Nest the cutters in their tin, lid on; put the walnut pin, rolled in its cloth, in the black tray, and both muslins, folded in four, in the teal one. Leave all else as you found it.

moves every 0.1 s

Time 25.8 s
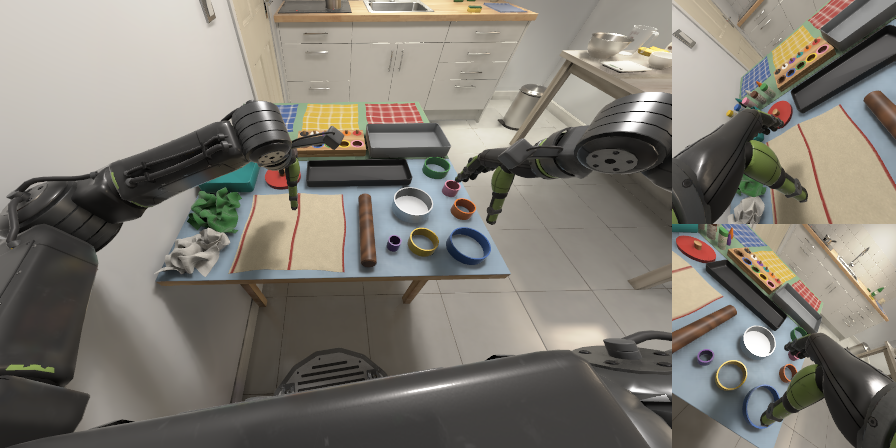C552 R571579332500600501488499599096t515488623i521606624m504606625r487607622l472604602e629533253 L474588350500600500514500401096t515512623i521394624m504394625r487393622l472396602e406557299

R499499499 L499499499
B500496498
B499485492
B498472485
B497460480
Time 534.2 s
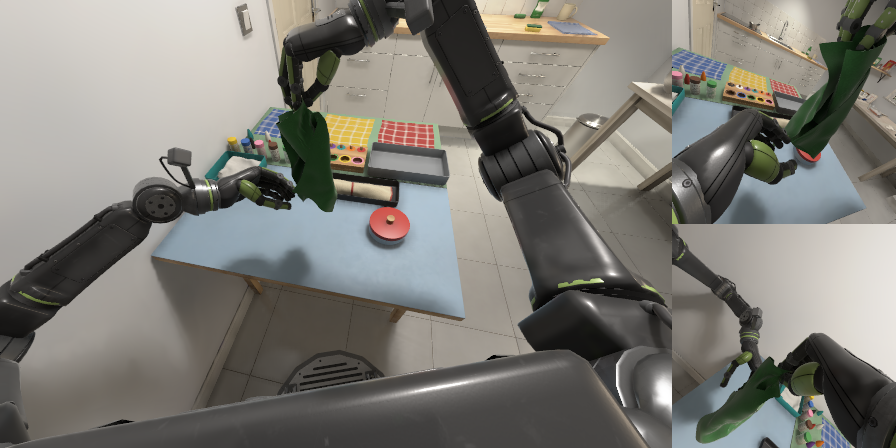C553 R485544341466594498406466494000t509547622i522549625m501553627r487547622l472549610e571557316 L474589332588547490489500401026t515474625i521433626m504433626r487432622l472430609e380584256

L513495496
L510493496
L508492497
L507492498
L505492498
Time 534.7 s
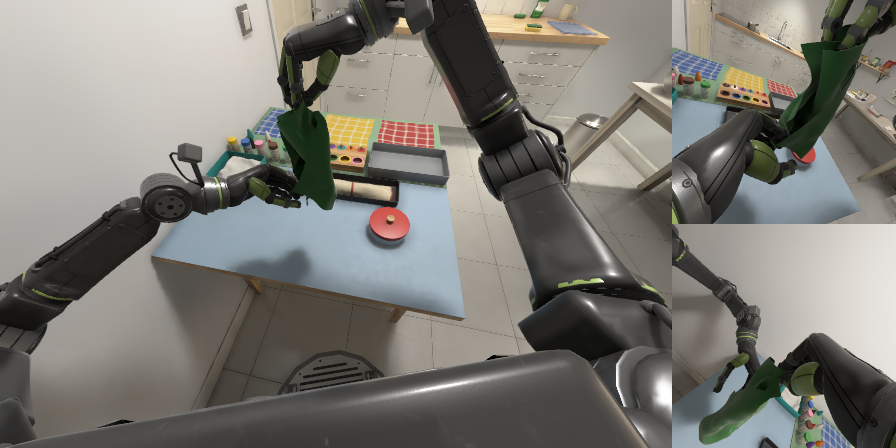C551 R486543347466594498406466494000t509547622i522549625m501553627r487547622l472549610e571555322 L479584337588547490488500401026t515474625i521433626m504433626r487432622l472430609e382583266

L503494498
L502496498
hold
hold
L501499499
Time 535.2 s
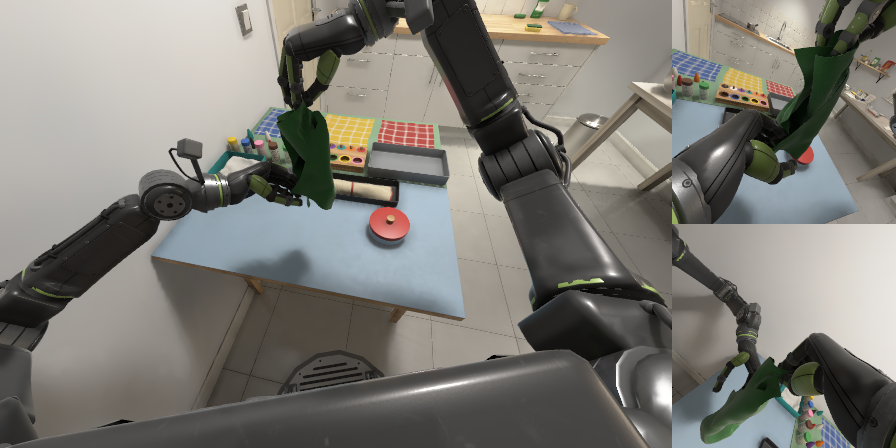C551 R486543347466594498406466494000t509547622i522549625m501553627r487547622l472549610e571555322 L480583337588547490488501401026t515474625i521433626m504433626r487432622l472430609e382582267

hold
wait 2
L501499500t500494500i500506500m500506500r500506500l500505500
L501498500
L501498501t500494500i500506500m500506500r500506500l500505500
L501497502t500495500i500506500m500506500r500506499l500505500
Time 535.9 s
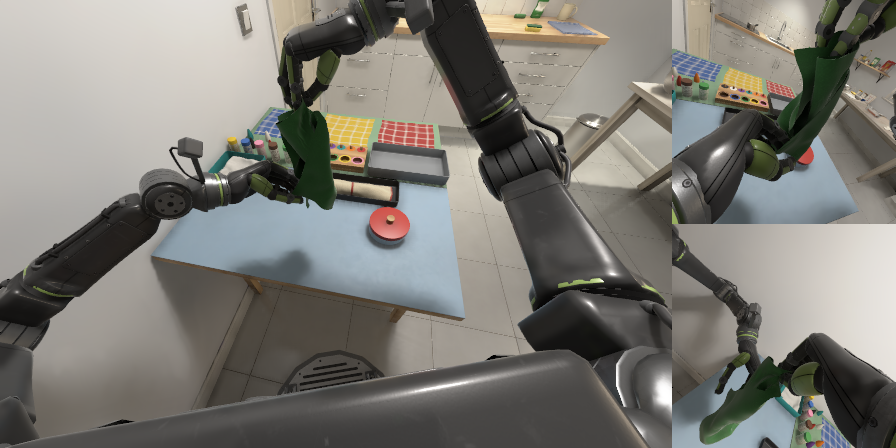C551 R486543347466594498406466494000t509547622i522549625m501553627r487547622l472549610e571555322 L480583337588547490488500401016t515469625i521438626m504438626r487437622l472434609e382582267

Lt500495500i500506500m500506500r500506500l500505500
L501498500t500495500i500506500m500506500r501506500l500505500
Lt500495500i500506500m500506500r501505500l500505500
Lt500495500i500506500m500506500r500506500l500505500
Lt500495500i500507499m500506500r500506500l501505500
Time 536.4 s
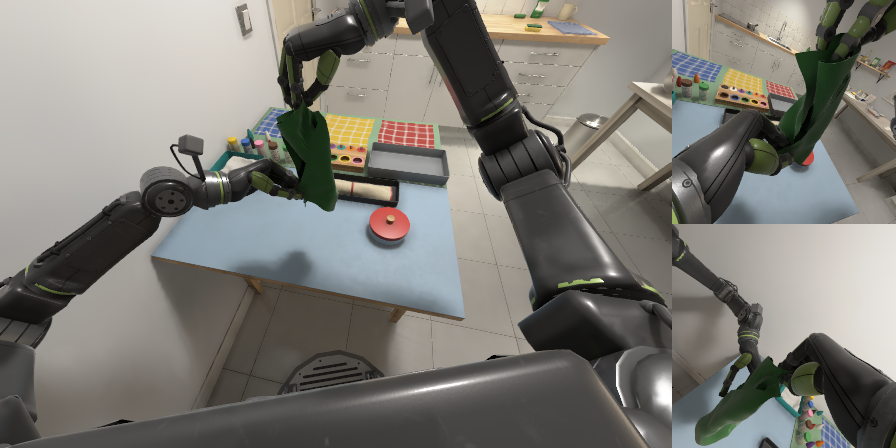C551 R486543347466594498406466494000t509547622i522549625m501553627r487547622l472549610e571555322 L480582338588547490488500401000t515461625i521447626m504447626r488447622l472442609e382582268

Lt500494499i500507498m500506499r500506500l501505500
Lt500492499l500505500
Lt501489497i499507498l500506500
Lt503474489i498515494m501507496
Lt505462479i497523489m501512493
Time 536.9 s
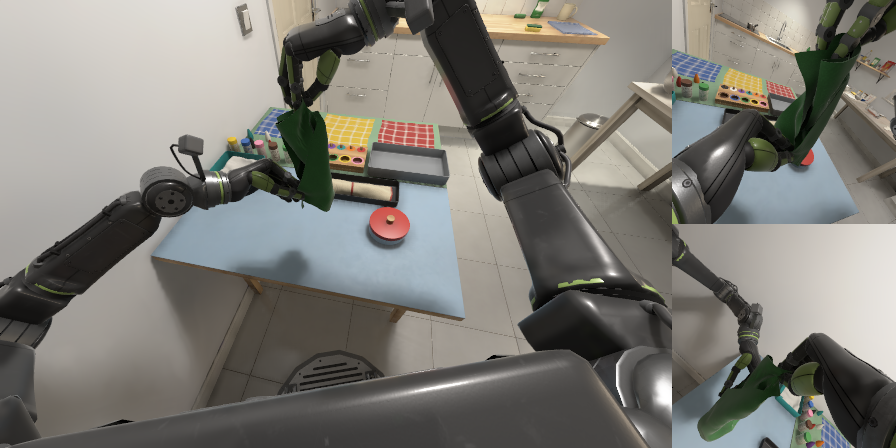C551 R486543347466594498406466494000t509547622i522549625m501553627r487547622l472549610e571555322 L480582338588547490488500401000t514461626i522449626m504451626r488453622l472450609e382582268

Lt506458476i496524488m501513493
hold
Lt507462478
hold
hold
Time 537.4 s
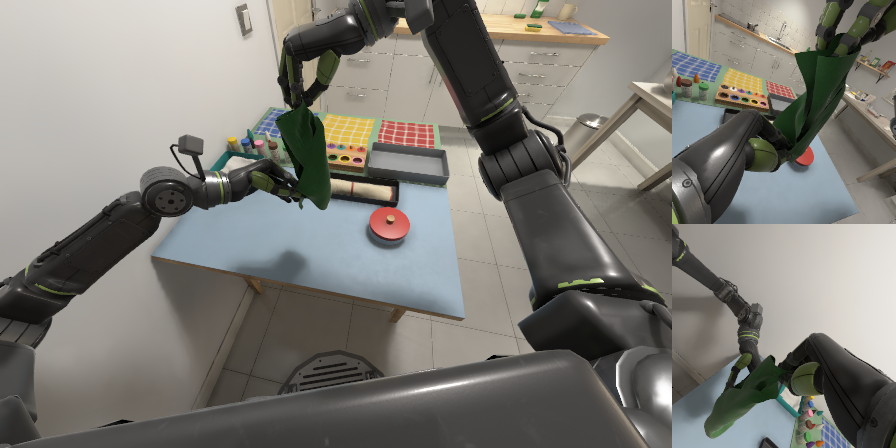C551 R486543347466594498406466494000t509547622i522549625m501553627r487547622l472549610e571555322 L480582338588547490488500401000t513456624i522451625m505450626r488453622l472451609e382582268

hold
hold
hold
hold
hold
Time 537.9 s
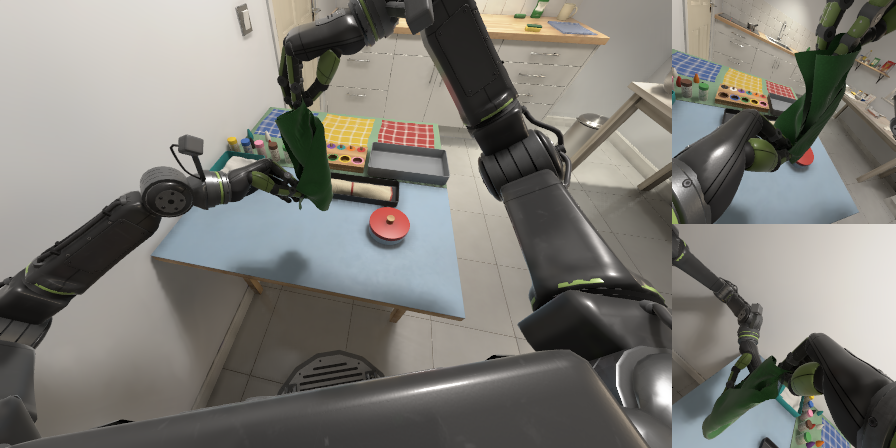C551 R486543347466594498406466494000t509547622i522549625m501553627r487547622l472549610e571555322 L480582338588547489488500401000t513456624i522451625m505450626r488453622l472451609e382582268

hold
hold
hold
hold
hold
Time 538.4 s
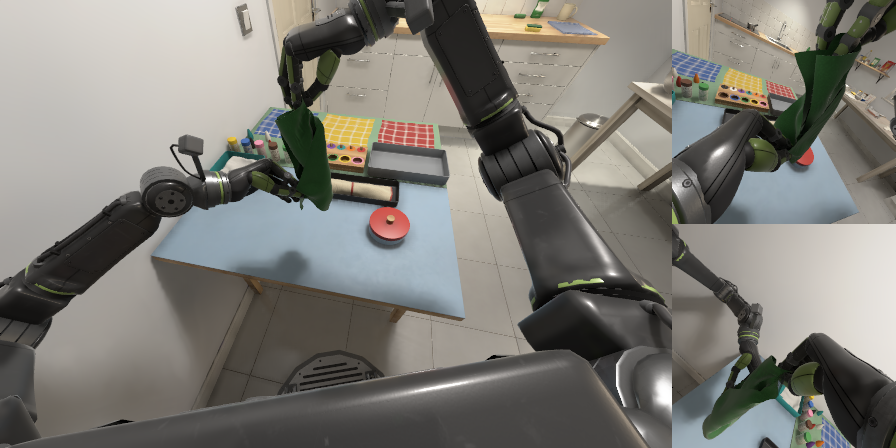C551 R486543347466594498406466494000t509547622i522549625m501553627r487547622l472549610e571555322 L480582338588547489488500401000t513456624i522451625m505450626r488453622l472451609e382582268

hold
hold
hold
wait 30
R501499498500501500500 L500499500500500501500
R501499498500502500500 L498498500
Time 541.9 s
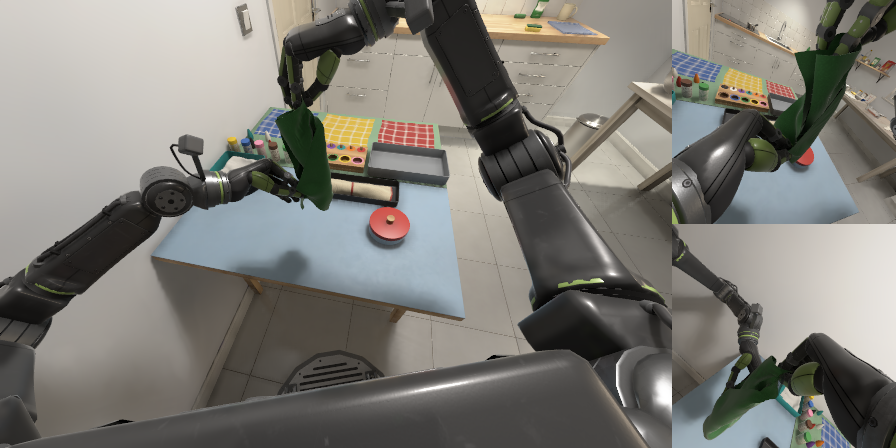C551 R486543347466594498406466495000t509547622i522549625m501553627r487547622l472549610e572556322 L480582338588547489488500401000t513456624i522451625m505450626r488453622l472451609e383582268

R502499498499504500500 L497498499501500502500
R502499497499505501500 L495499499502499503500
R502499496499507501500 L494498499502500504500
R502500496498509501500 L492498499502500504500
R502500496498510501500 L490497499502500505500
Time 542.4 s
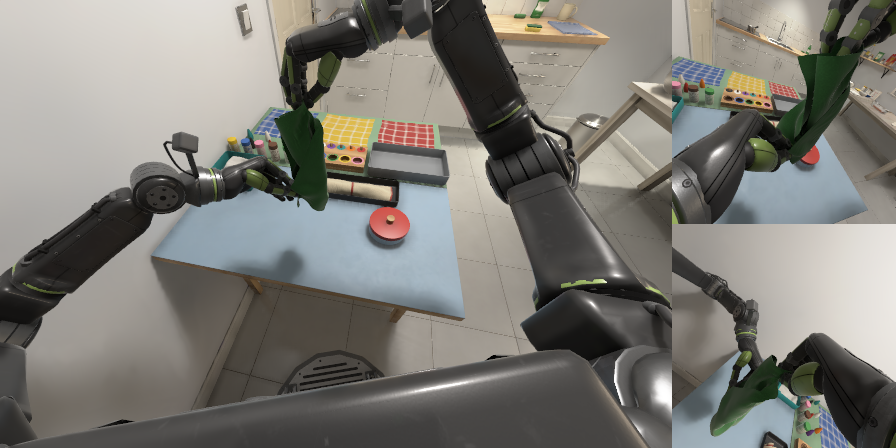C551 R486543346465594500406465505000t509547622i522549625m501552627r487547622l472549610e575557321 L477582338585551491488502401000t513456624i522451625m505450626r488453622l472451609e381580267

R503500495498511501500 L489497499503500505500
R503500494498512501500 L489496499503500505500
R503501494497512501500 L489496499503500506500
R503501494497512501500 L489496499503500506500
R502502495498513502500 L489496499503500506500
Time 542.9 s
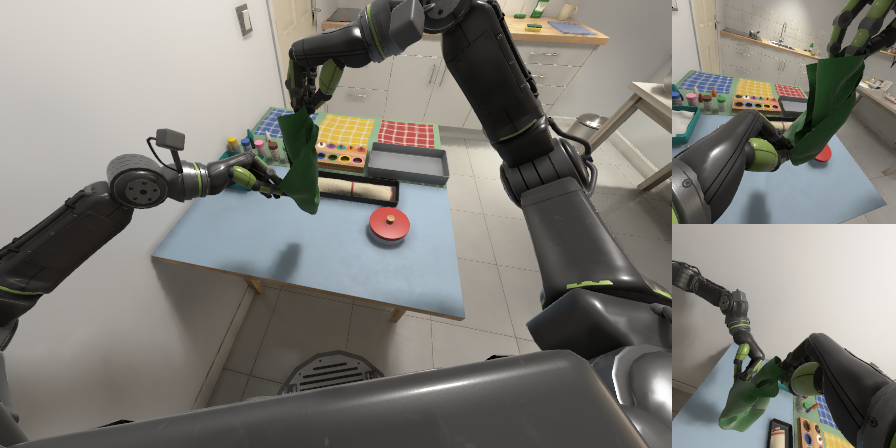C551 R487544344464593503410464526000t509547622i522549625m501552627r487547622l472549610e581557319 L471581338580560494488506401000t513456624i522451625m505450626r488453622l472451609e378577264

R502502494498513502500 L490495499503500506500
R502502494498512501500 L490495499503500506500
R502502494497512501500 L490496499503499506500
R502502494497512501500 L490495499503499506500
R503502494498512501500 L490494499503500506500
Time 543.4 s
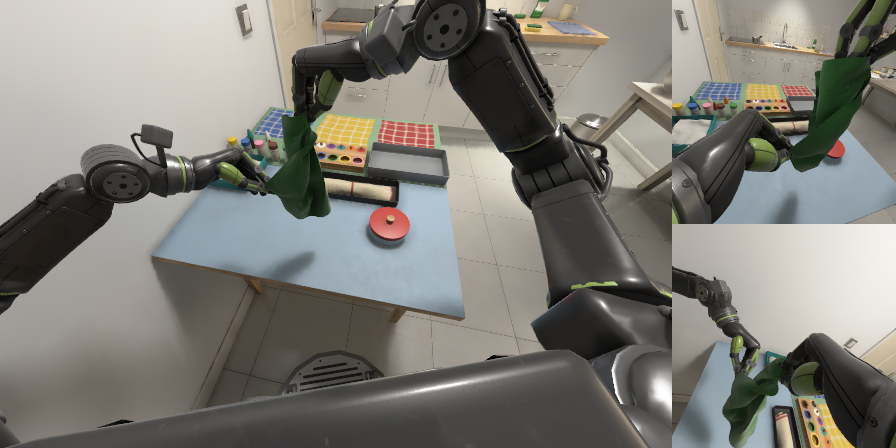C551 R488546342462592508422464551000t509547622i522549625m501552627r487547622l472549610e585557318 L464579338572569498488510401000t513455624i522451625m505450627r488453622l472451609e376573263

R502502494498512501500e506494498 L490494499503500505500
R502503494498512501500e502494499 L491495499502500505500
R502503494498513501500 L491495499503500506500
R502504494497513501500 L491494500503500506500t507464479
R501503493497512501500 L492494499503500506500
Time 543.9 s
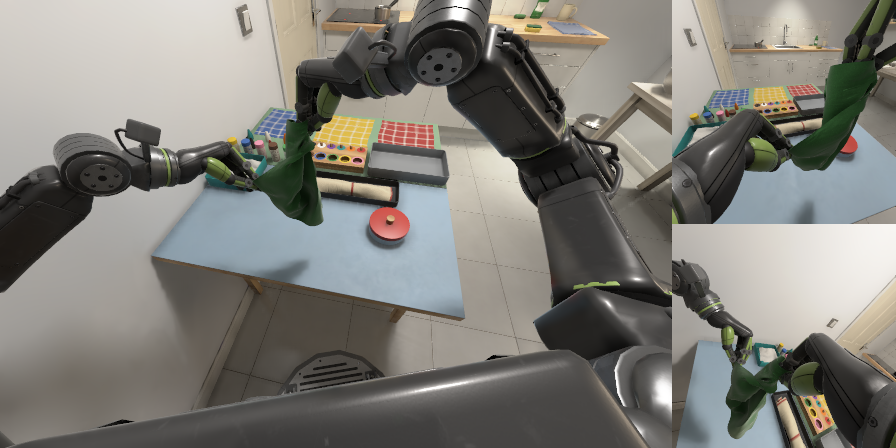C551 R489548339463592513437465569000t509547622i522549625m501552627r487547622l472549610e586555317 L458577339564576502486514402000t513455624i522451625m505450627r488453622l472451609e374570261

R501504493497512501500 L492494499503500506500
R502505493498512501500 L491493499503500506500
R502505493498512501500 L491492499503500506500
R501506493498512501500 L492491498503500506500
R501507493498512501500 L492491498503500506500
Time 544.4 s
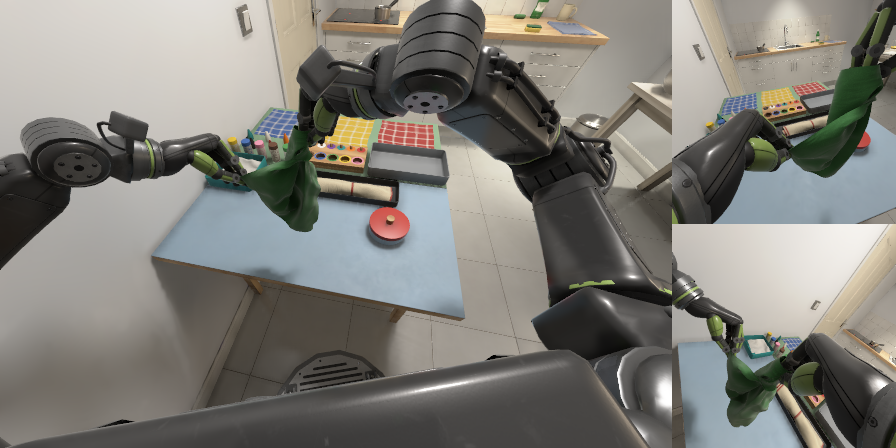C551 R489552336464592517456467583000t509547622i522549625m501552627r487547622l472549610e583554319 L452574339556583506484518403000t513455624i522451625m505450627r488453622l472451609e373566260

R501507493497512501500 L492491499503500505500
R501507493497513500500 L493491499503500505500
R501508492498513500500 L493490499503500506500
R501508492498512501500 L493490499503500506500
R502508492498512501500e489496504 L493490499503500506500
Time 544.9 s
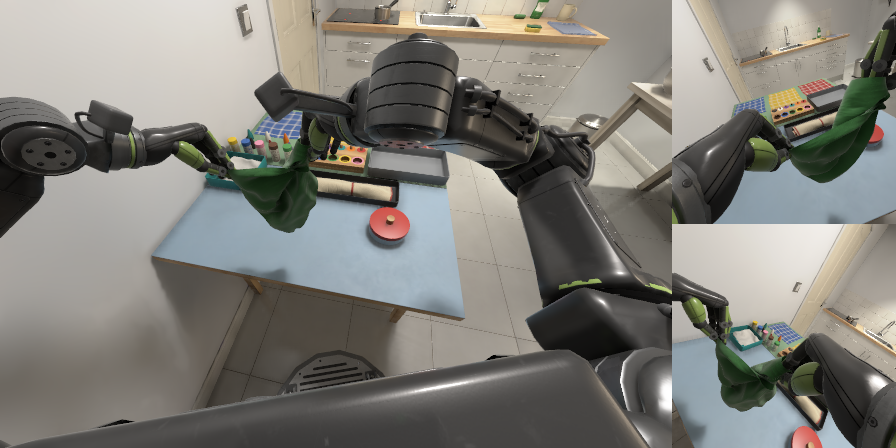C553 R489558326467592521477470593000t509547622i522549625m501552627r487547622l472549610e577554315 L447571332547588511483521404000t513455624i522451625m505449627r488453622l472451609e372565252

R502509493497512501500e490490503 L493490498502499506500
R501509493497512501500e490485502 L493489498502499506500
R501508493498511501500e493484502 L494490499503500505500
R501507493498509501500e493485501 L496492499503500504500
R501505495498508500500e493486501 L497493499502500504500
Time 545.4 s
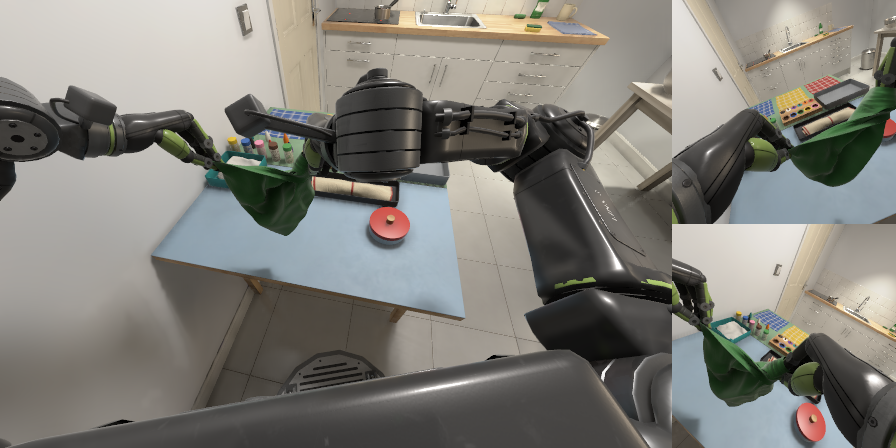C553 R489562323469592524498474597000t509547622i522549625m501552627r487547622l472549610e572547316 L443566332538591516482524405000t513455624i522451625m505449627r488453622l472451609e372561252

R502505496499506500500e495489500 L498494499501500503500
R502503497499504500500e497493500 L499496499501500502500
R501501497499503500500e497492500 L500496499
R501500498 L500497499
hold
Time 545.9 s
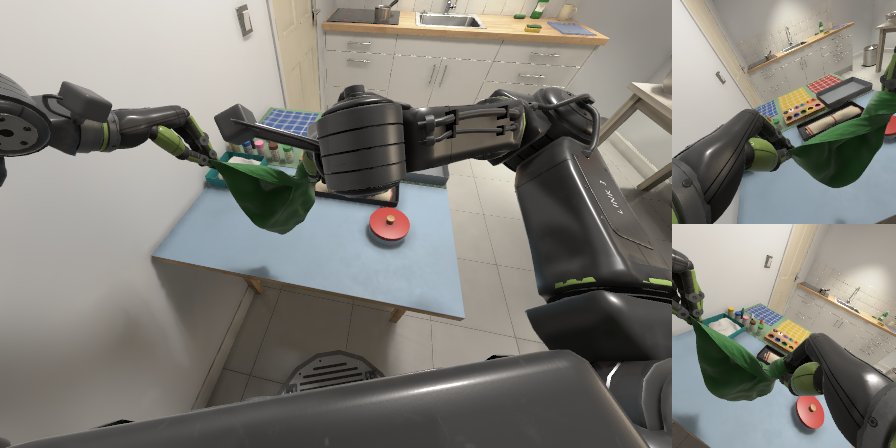C553 R489565322471593525505476597000t509547622i522549625m501552627r487547622l472549610e570542316 L442564332535592517481525405000t513455624i522451625m505449627r488453622l472451609e372561252

hold
hold
hold
hold
hold
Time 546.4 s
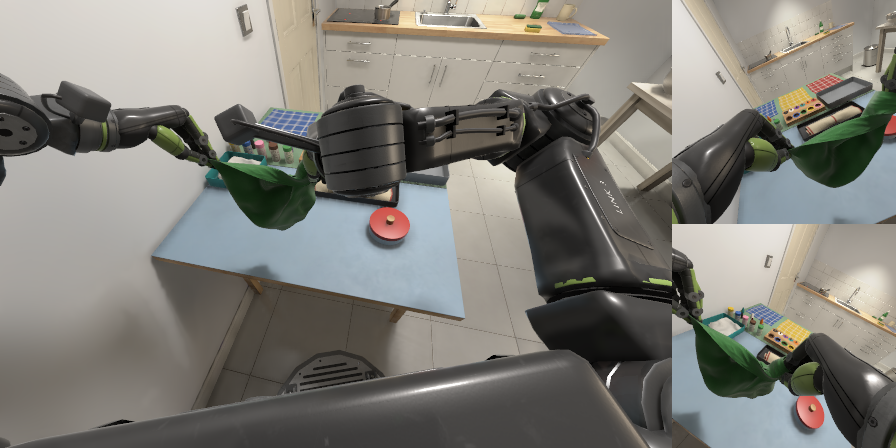C553 R489565322471593525505476597000t509547622i522549625m501552627r487547622l472549610e570543316 L441564332535592517481525405000t513455624i522451625m505449627r488453622l472451609e372561252

hold
hold
hold
hold
hold
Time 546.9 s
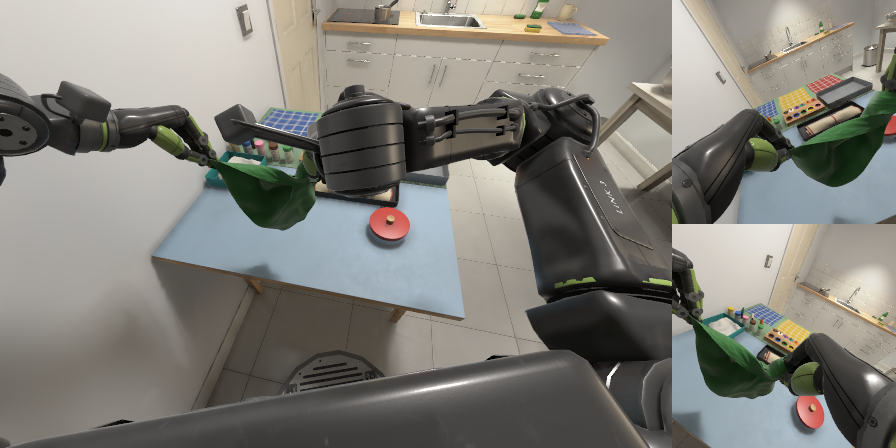C553 R489565322471593524505476597000t509547622i522549625m501552627r487547622l472549610e570543316 L441564332535592517481525405000t513455624i522451625m505449627r488453622l472451609e372561252

hold
hold
hold
hold
hold
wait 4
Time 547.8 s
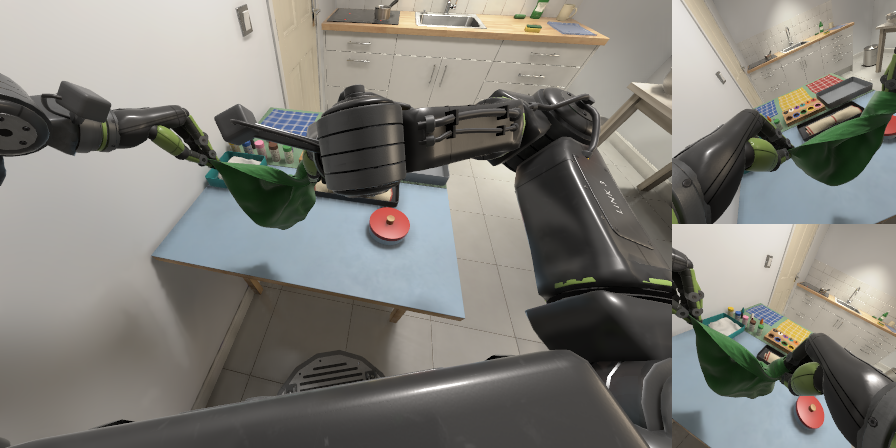C553 R489565322471593525505476597000t509547622i522549625m501552627r487547622l472549610e570543316 L441564332535592517481525405000t513455624i522451625m505449627r488453622l472451609e372561252

R502500500500500502500e505500499 L501498500
R502501501500500503500e509497498 L502496500501500501500
R502502502500499504500e511498497 L502494501
R502503502500499506500e513502497 L502493502501500501500
R501506504499499508500 L503491503
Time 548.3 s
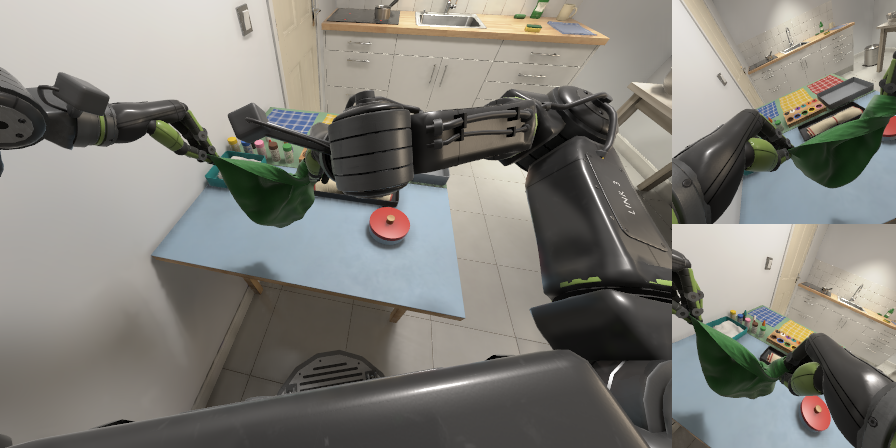C553 R489565323466591524505476597000t509547622i522549625m501552627r487547622l472549610e574542315 L442563333534592518481525405000t513455624i522451625m505449627r488453622l472451609e372560254

R501507505499498509500 L504489504502500501500
R500508507499498511500 L505488505503500501500
R499509508498498513500 L505487505503499501500
R499511507498498514500 L506487505502499501500
R498511507499498514500 L506488506502499501500
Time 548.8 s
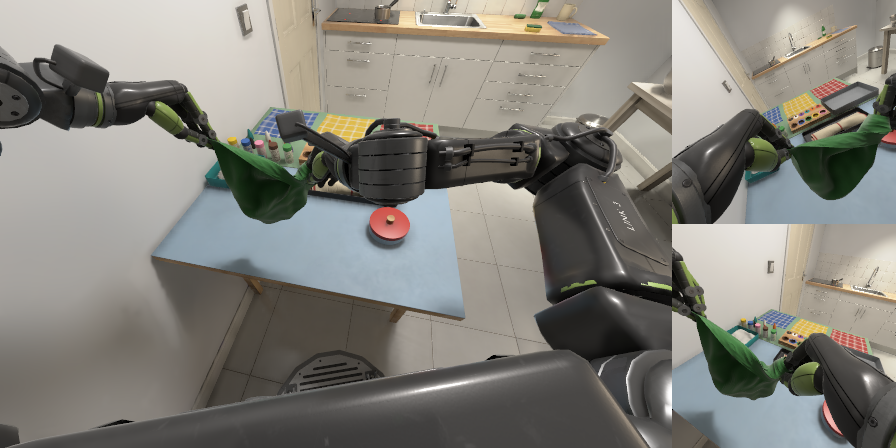C553 R487571327446582520507481598000t509547622i522549625m501552627r487547622l472549610e584553312 L443556336533592522481529406000t513455624i522451625m505449627r488453622l472451609e375559259

R497511508499498514500 L506489506503500501500
R497511508498498514500 L506489505503500501500
R496510508498498514500 L507490505503499502500
R494510508499498514500 L507491505
R493511508499498514500 L507491505502500501500
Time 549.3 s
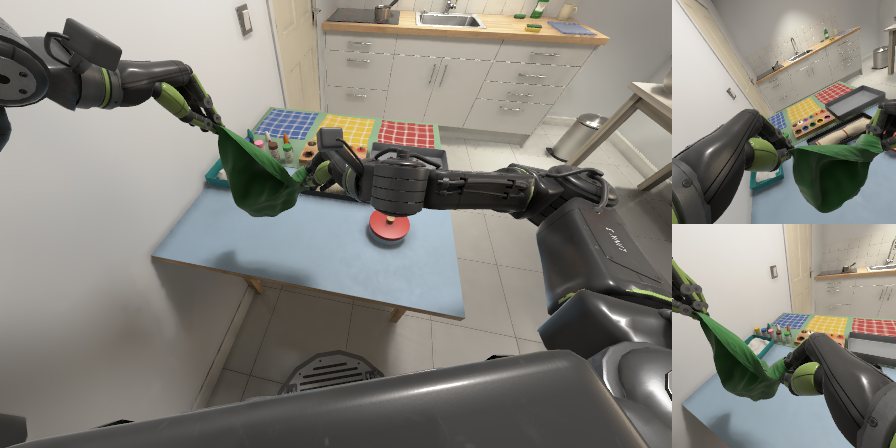C551 R484575339426565516508485599000t509548622i522549625m501552627r487547622l472549610e592566313 L447550347530592526481532407000t513455624i522451625m505449627r488453622l472451609e377556272

R492511508499498514500 L508491505503500501500
R491511508499498514500t511533481 L509492505503499501500
R491511508498498513500 L509493505503499501500
R491510507498498512500 L508494504
R491509505499498511500 L507494503502500501500
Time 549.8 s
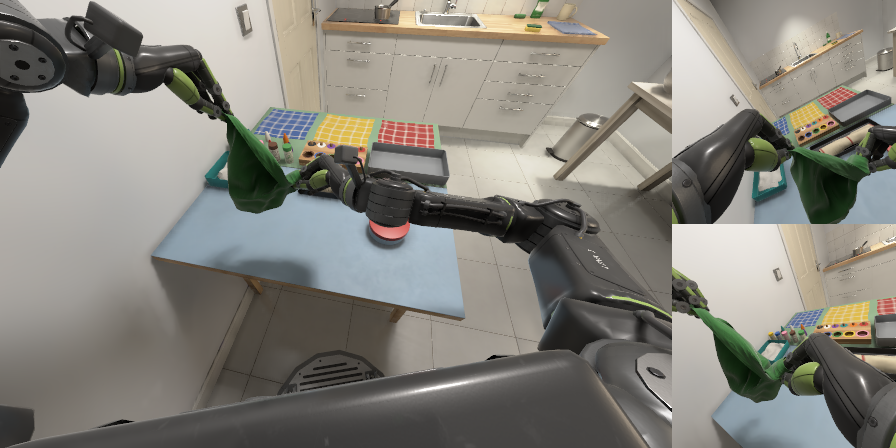C551 R479580343413548511507489599000t509548622i522549625m501553628r487547622l472549610e593579308 L451547350529591530481536409000t513455624i522451625m505449627r488453622l472451609e380554277

R493507504500499509500 L506495502502500501500
R494504504500499507500 L506497501
R496503502499499505500 L504498500501499501500
R498502501 L502498500
R499500500500500501500
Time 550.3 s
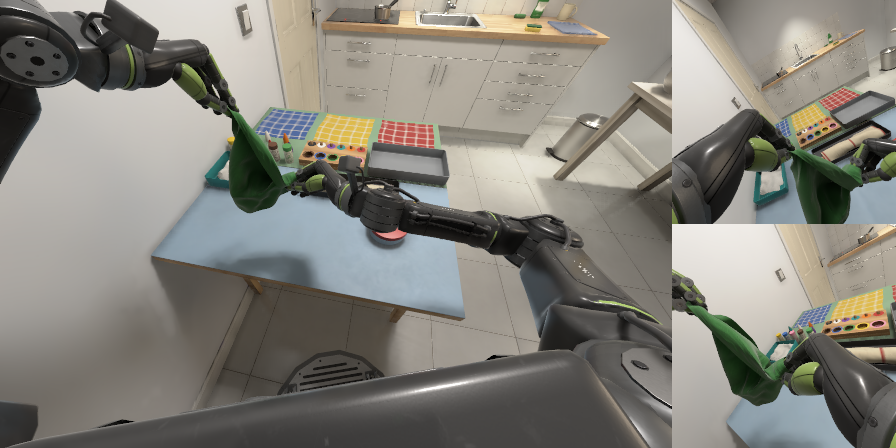C551 R475584346407535508506491599000t508548622i522549625m501553628r487547622l472549610e591586305 L453546351527591532481538409000t513455624i522451625m505449627r488453622l472451609e382553279

L501498499
hold
hold
hold
Rt510526485i497483491m504487492r500503500l499503500
